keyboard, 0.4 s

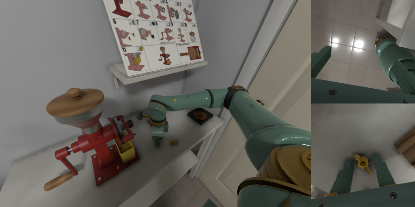R 11 440 324, 1 100 0, 6 0 100, 37. L -515 275 -159, 0 100 0, 82 0 57, 110. Base. Head -34 34. Camera 456, 0 56 83, 100 0 0

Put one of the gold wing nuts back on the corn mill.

R> f2 x37
